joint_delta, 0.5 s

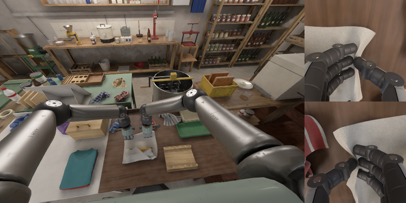R joints 77 2 -122 70 -55 -4 -20, 516 -13 37, 3 -1 -100, -100 -1 -3, 0, tips 0 -6 142, 23 6 145, 0 11 146, -23 6 145. L joints 77 20 -120 81 -54 -8 -29, 514 131 38, 2 0 -100, 100 0 2, 0, tips 0 6 142, 23 -6 144, 0 -10 146, -23 -7 144. Torso joints 891. Base. Camera 136 -8 818, 68 -8 -73, -11 -99 0

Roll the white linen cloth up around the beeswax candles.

R520517511556485474527500t500506498i500500500m500493498r500498500 L517520508549488481520500t500496499i500501500m500504499r500501500 B500500500
